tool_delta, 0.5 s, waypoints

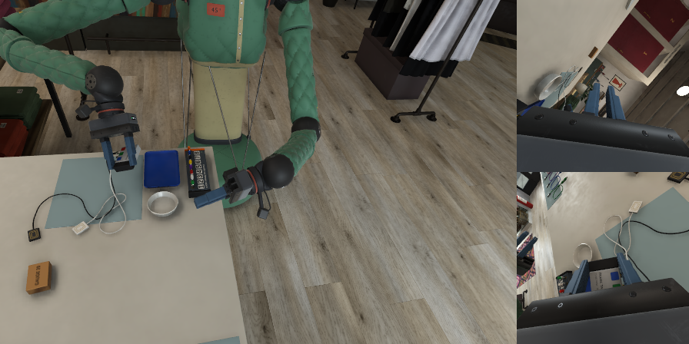R -282 630 610, 27 70 -66, -94 35 -2, 50. L -65 611 485, -88 14 -46, 8 -90 -43, 13. Camera 726, 9 71 70, 99 -12 0

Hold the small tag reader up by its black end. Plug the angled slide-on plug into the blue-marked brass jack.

R436461508488497465490 L500500500
